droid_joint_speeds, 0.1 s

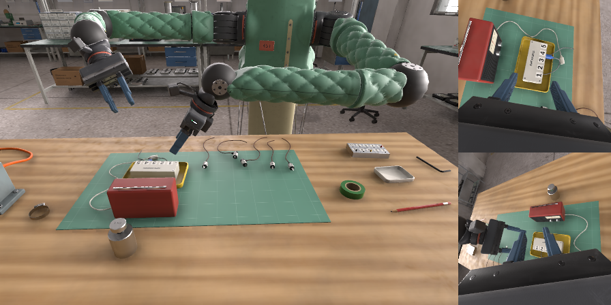R joints 99 73 -98 108 -73 43 7, 808 -378 1059, 49 56 -67, 47 -81 -34, 34. L joints 80 15 -83 92 -97 59 -7, 774 -255 941, 8 -57 -82, -99 -13 0, 68. Torso joints 629. Camera 1365 -8 1276, -85 -15 -51, -17 99 0

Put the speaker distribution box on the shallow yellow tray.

[0.00, 0.00, 0.00, 0.00, 0.00, 0.00, 0.00, 0.69, -0.14, -0.17, -0.10, -0.21, -0.14, -0.14, -0.04, 0.38, 0.000]
